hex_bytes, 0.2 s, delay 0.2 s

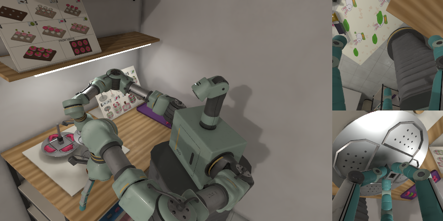R -304 746 855, 14 91 39, 31 -42 85, 15, tips 0 -10 146, 17 7 148, -17 7 148. L -129 615 432, 0 100 0, -44 0 90, 142, tips 0 82 147, 71 -41 147, -71 -41 147. Base. Camera 1721, 7 55 83, 99 -13 0

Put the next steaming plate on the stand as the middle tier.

92E86972781494A57DFF4800800800800800800800800800800800800800800800000800800800800800800800800800800800800
